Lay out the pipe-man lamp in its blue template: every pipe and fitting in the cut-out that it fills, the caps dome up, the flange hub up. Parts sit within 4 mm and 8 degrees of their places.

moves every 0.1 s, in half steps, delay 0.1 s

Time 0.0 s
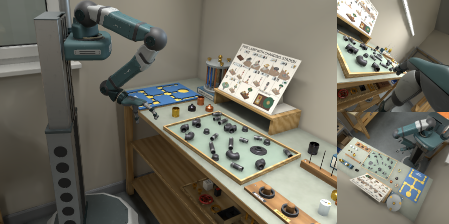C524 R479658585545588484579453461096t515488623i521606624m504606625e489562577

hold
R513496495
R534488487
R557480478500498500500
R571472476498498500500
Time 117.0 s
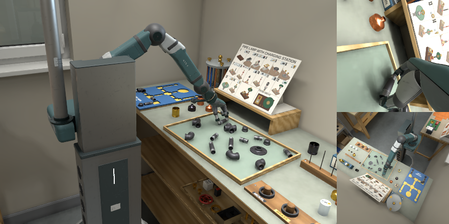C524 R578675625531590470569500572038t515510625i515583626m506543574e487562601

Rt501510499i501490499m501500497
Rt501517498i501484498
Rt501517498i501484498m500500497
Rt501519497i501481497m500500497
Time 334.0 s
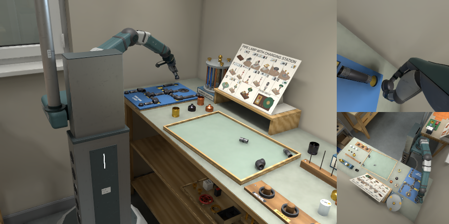C524 R520663769548588495503504600014t516527624i515566625m506545563e450581676

R495542504
R498532501
R500522500
R499512498500500500500
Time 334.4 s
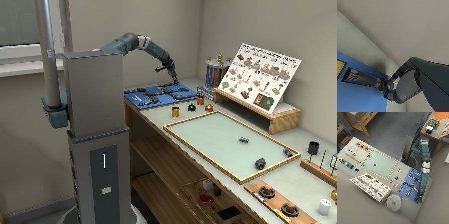C524 R520672770548588496503503600014t516527624i515566625m506545563e451587677

R497504500
R496500501
R496500501
R497500503501502502500
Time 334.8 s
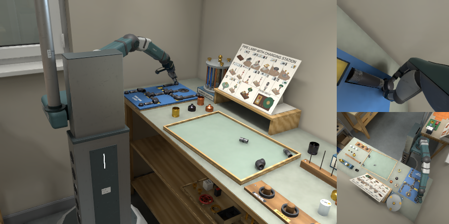C524 R519674770548588496503503600014t516527624i515566625m506545563e451588678

R498500501501504504500
R500500500504508507500
R502502499503512510500
R502502499504508507500
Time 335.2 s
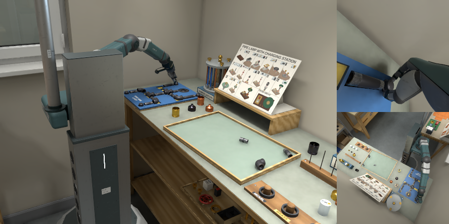C524 R519674770545589495506502600014t516527624i515566625m506545563e451589678

hold
hold
R500498500500500500500
Rt500510498i501490498
Rt500503499i500497499
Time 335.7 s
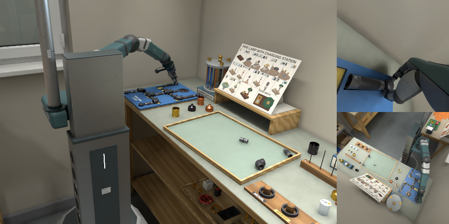C524 R519674770542591495510501599014t516527624i515566625m506545563e451589678

Rt500499500i500501500
R500498500t500497500i500503500
Rt500495500i500505500
Rt500493500i500507500m500499505
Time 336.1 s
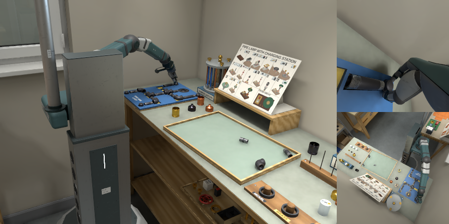C524 R519674770542591495510501599017t515524624i515569626m506545563e451589678

Rt500495500i500505500m500498507
Rt500498500i500502500m500499509
Rm500500506
Rm500501504
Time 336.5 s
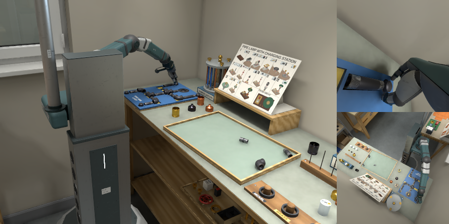C524 R519674770542591495510501599024t515519624i515574626m506543571e451589678

R500494500
R500474500
R500452497m500500501
R509436482501506504500
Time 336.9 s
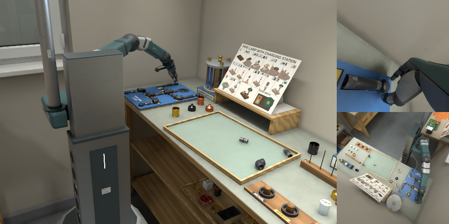C524 R519671770542591495510501599024t515519624i515574626m506544573e451588678

R520436462502514506500
R536458435505522509500
R547484413506528513500
R552496403507532515500
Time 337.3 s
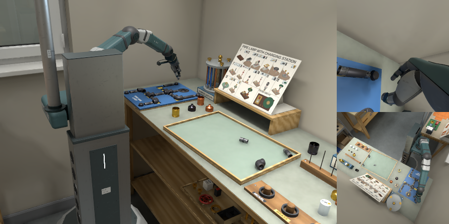C524 R524660760536593493522499598024t515519624i515574626m506543574e451577672

R553498402509534513500
R553498402508534512500
R552500401508534512500
R553500402509534511500
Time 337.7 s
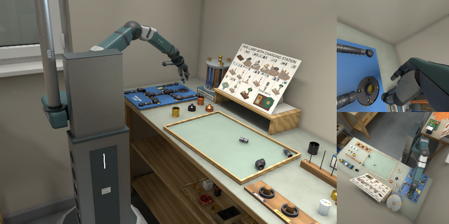C524 R535660740525596491545497589024t515519624i515574626m506543574e456569663

R553498402509534511500
R552498403509534511500
R551500402509534511500
R551500402509534511500
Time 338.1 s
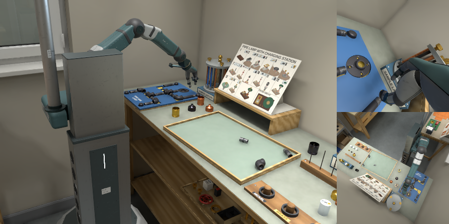C524 R545660720515599493566495575024t515519624i515574626m506543574e460564655

R552498403509534511500
R550500405511534509500
R550500405509534508500
R549500403509534508500
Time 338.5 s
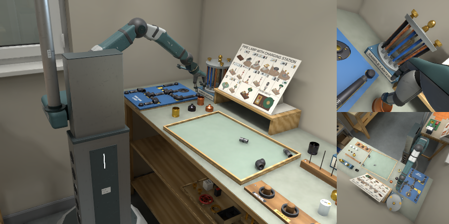C524 R555660700507600498583496555024t515519624i515574626m506543574e464563646

R549500403511534507500
R549500403511534507500
R549500403511534507500
R547500407511532507500
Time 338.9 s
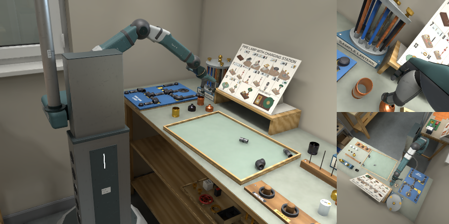C524 R565660681501600505595497532024t515519624i515574626m506543574e468563638

R542500414510530505500
R537500424508526504500
R531498434508522504500
R518500459504514502500
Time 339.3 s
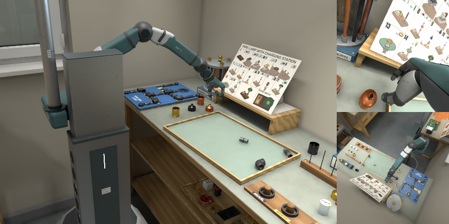C524 R574660664499599512599499512024t515519624i515574626m506543574e472564631

hold
hold
hold
R502500499500500500500 B498500500
